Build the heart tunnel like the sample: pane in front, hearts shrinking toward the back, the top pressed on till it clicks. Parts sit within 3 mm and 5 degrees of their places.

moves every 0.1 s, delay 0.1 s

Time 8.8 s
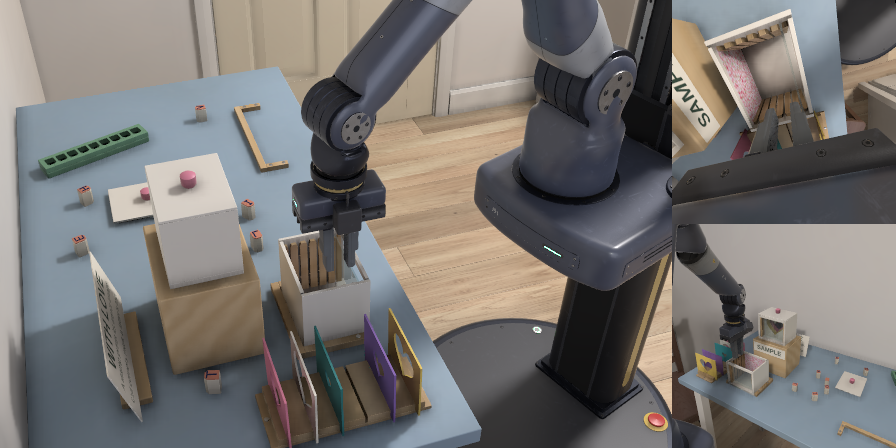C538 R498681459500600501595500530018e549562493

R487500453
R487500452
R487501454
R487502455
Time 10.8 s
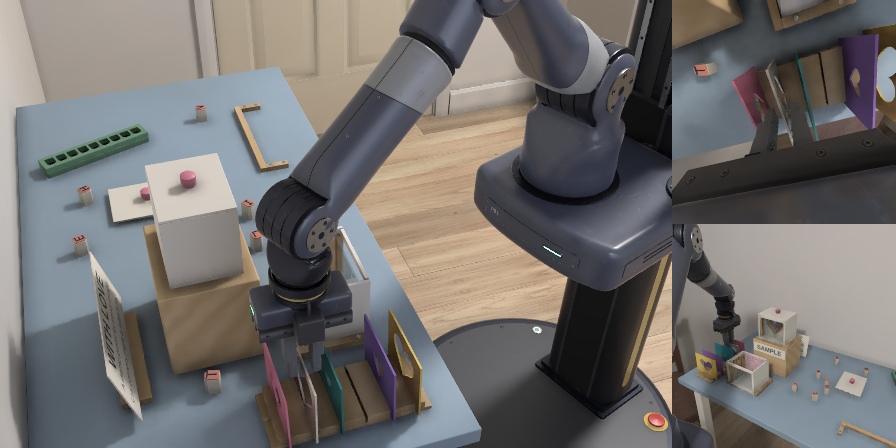C538 R488691425500600500595500530018e537581470

hold
hold
hold
R500499501
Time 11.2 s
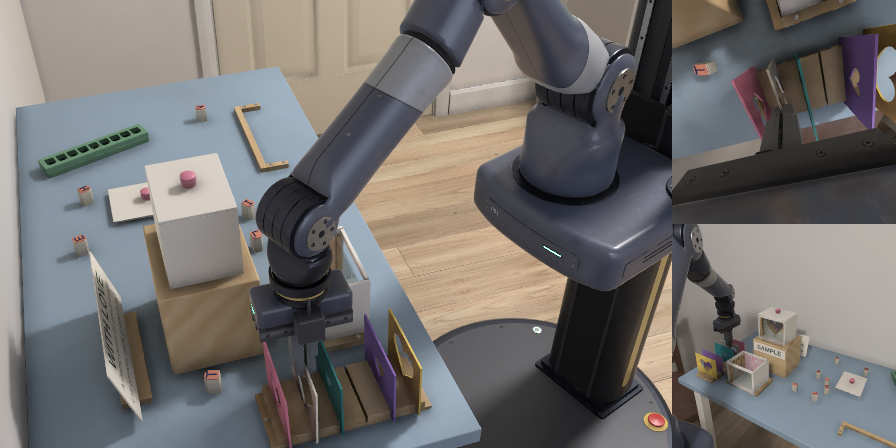C538 R488690425500600500595500530002e537581470

R500491501
R500477501
R501462502
R501450503
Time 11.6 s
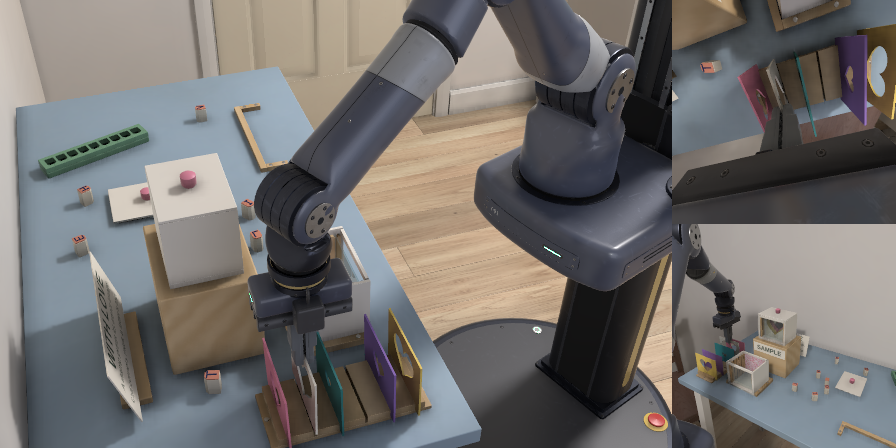C538 R488684425500600500595500530002e538579472

R502448509
R504454520
R508467534
R511483547
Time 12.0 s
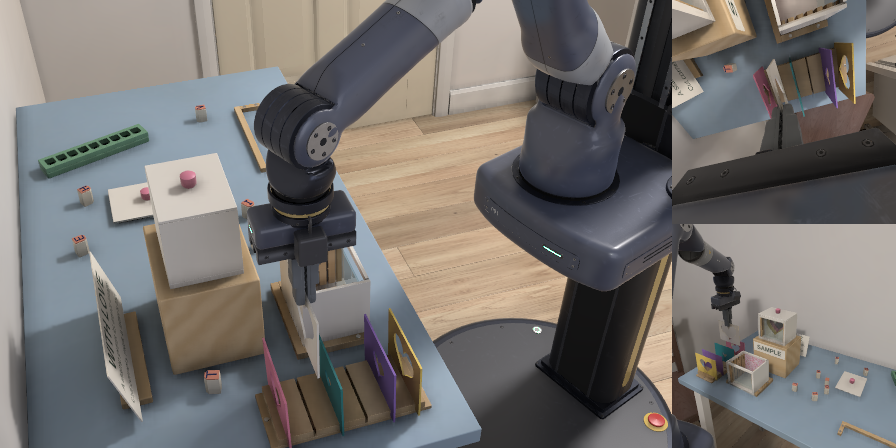C538 R489663431500600499595500530002e545569480

R512494554
R512498556
R512499555
R512500553
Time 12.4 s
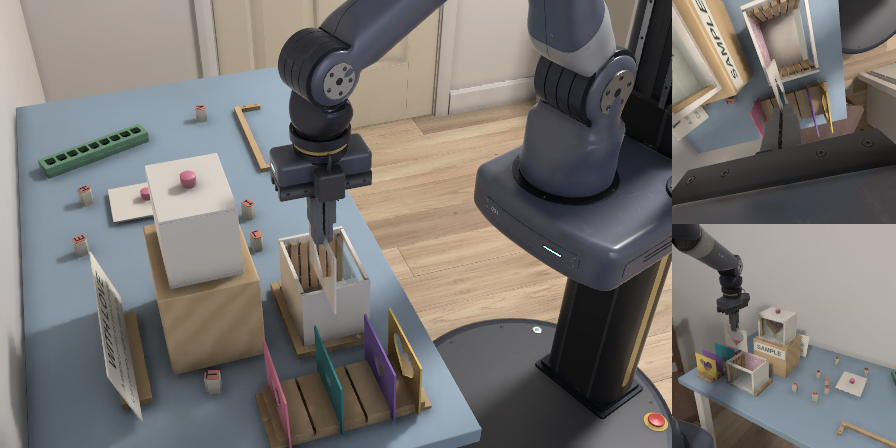C538 R495661454500600499595500530002e553560493

R510503546501500500500
R507507532
R504507517
R501503506
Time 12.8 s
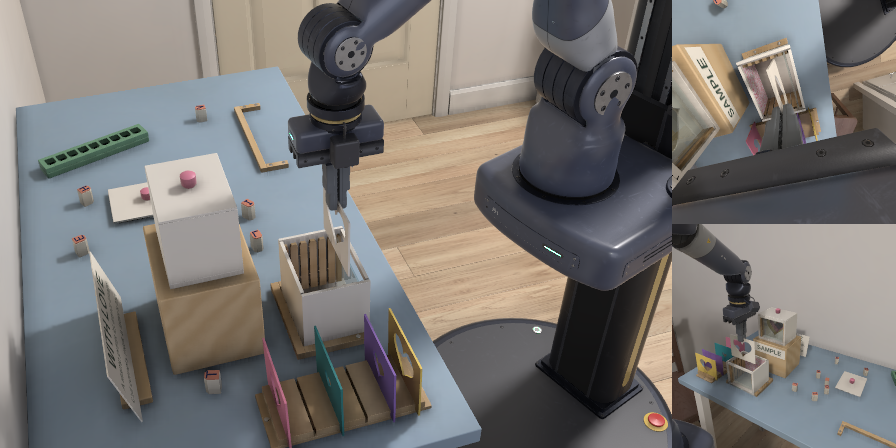C538 R499663471500600500595500530002e559555502

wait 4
R500500500
hold
hold
hold
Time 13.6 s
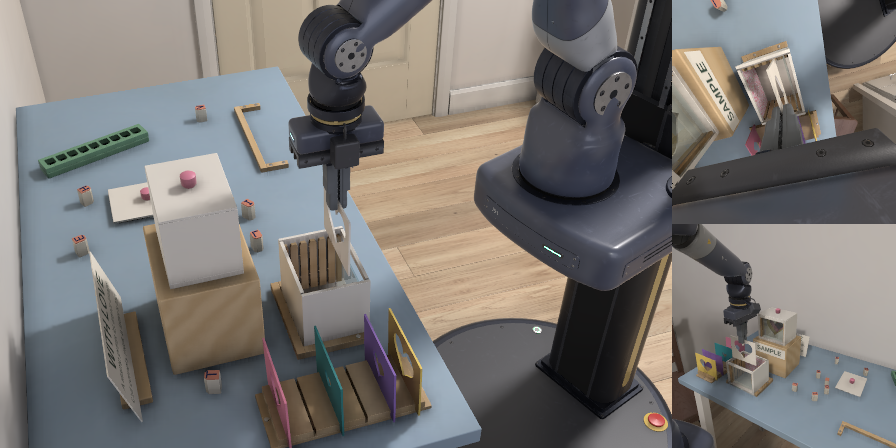C538 R499663471500600500595500530002e559555503

R501507500
R502514500
R501519500501500501500
R500522500
R500531501
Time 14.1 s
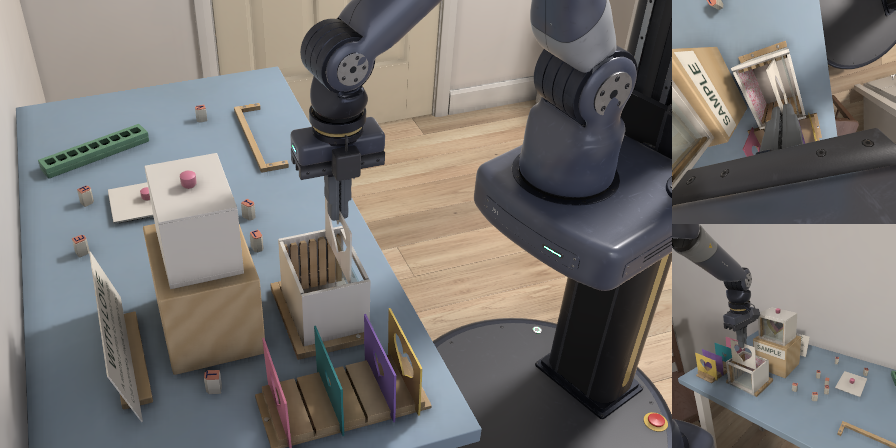C538 R499669471500600500595500530002e557557501

R500538501
R500534501
R501526501
R501514501
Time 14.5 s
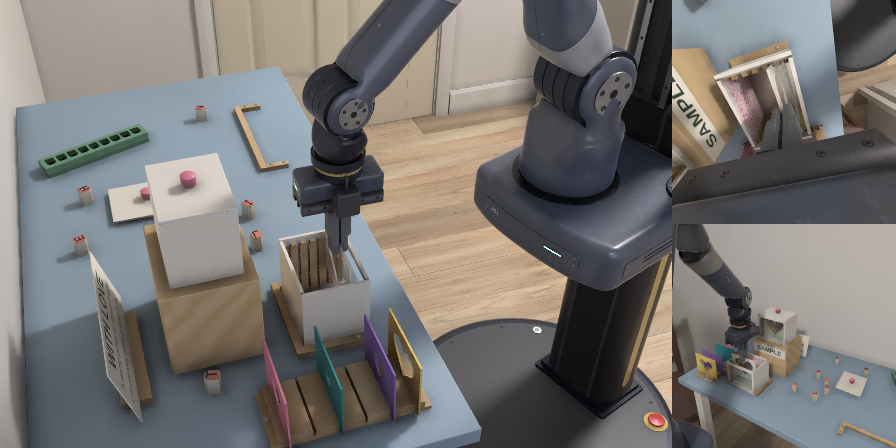C538 R499683471500600501595500530002e548561496

hold
hold
hold
hold
R500499500500500500512
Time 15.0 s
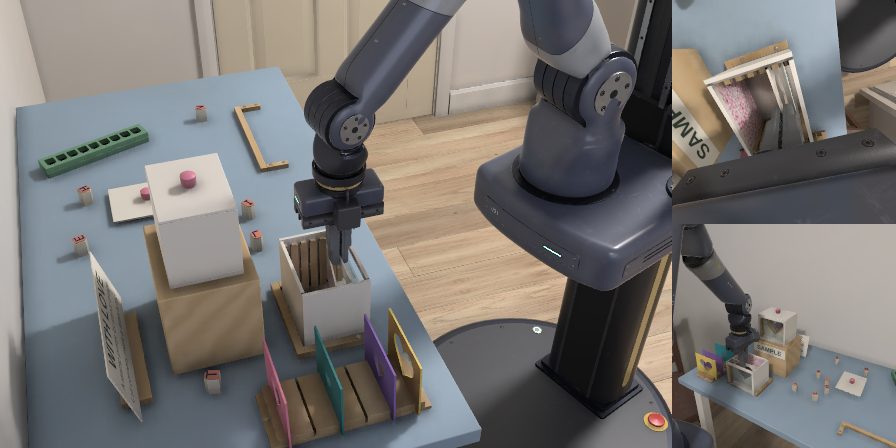C538 R499687471499600501595500530002e546563495

hold
hold
hold
R501498500
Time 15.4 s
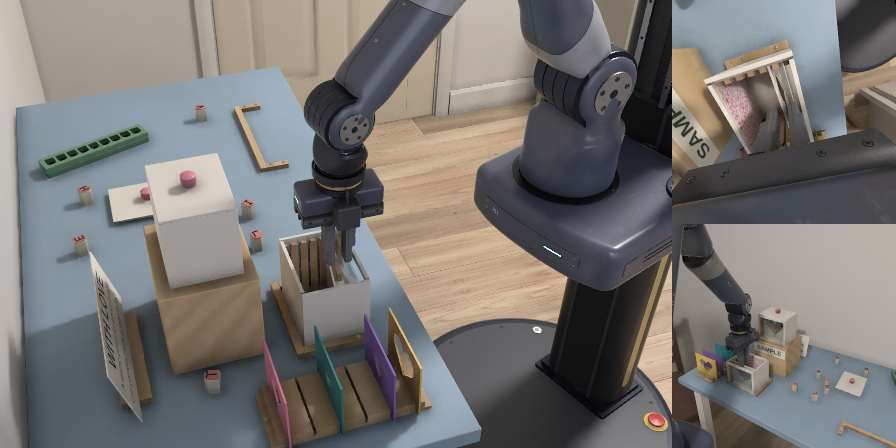C538 R499687471499600501595500530014e546563495

R504490496
R508483488499500500504
R516486474
R523493461
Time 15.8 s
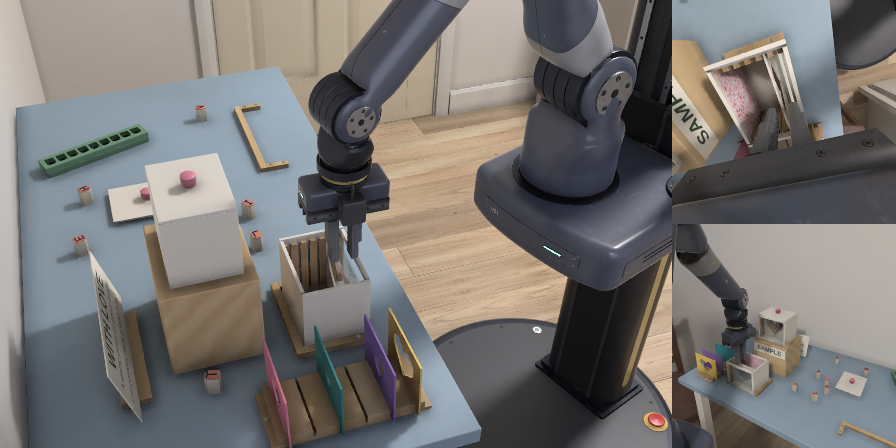C538 R501682467499600500596501530018e549561495

R528498455500500499500
R528500455
R528501455
R526502457
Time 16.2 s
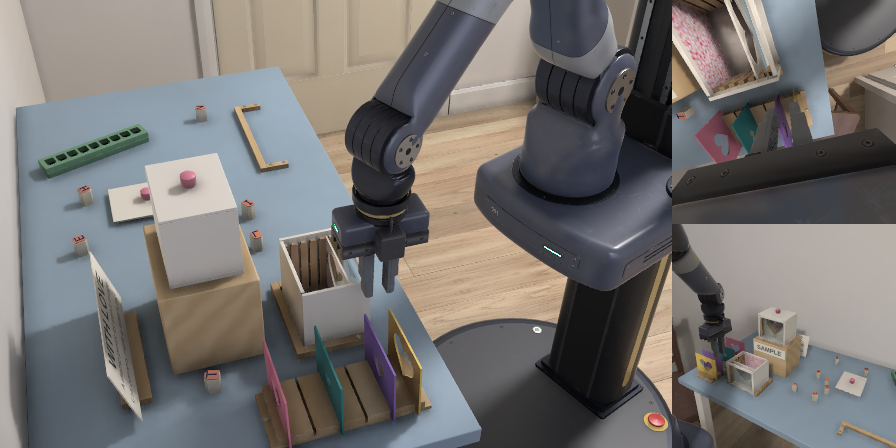C538 R513682447500600501595500530018e554561488

R520509469
R512517481
R505520492
R501518498
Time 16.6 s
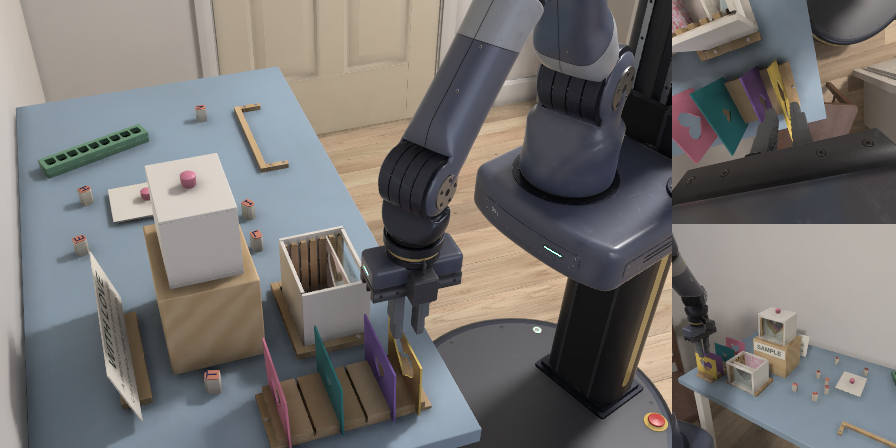C538 R520687435500600501595500530018e556564479

R500510502
hold
hold
hold
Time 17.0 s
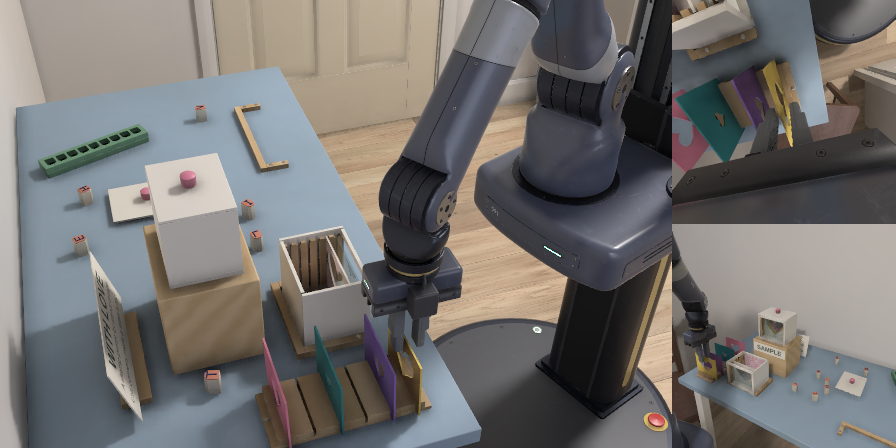C538 R520691435500600500595500530018e554567476

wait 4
R500499501500500500482
hold
hold
hold
